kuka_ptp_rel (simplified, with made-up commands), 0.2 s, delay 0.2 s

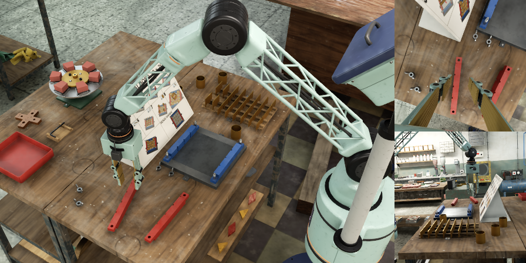R joints -26 43 97 -1 41 102, 760 353 111, -1 -1 -100, -97 -24 1, 56. Torso joints 166. Base. Camera -54 1171 1403, 39 -62 -68, -85 -53 0

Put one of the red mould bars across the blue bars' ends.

PTP_REL {A1 -0.37, A2 0.97, A3 -0.35, A4 0.26, A5 -0.49, A6 -0.19}
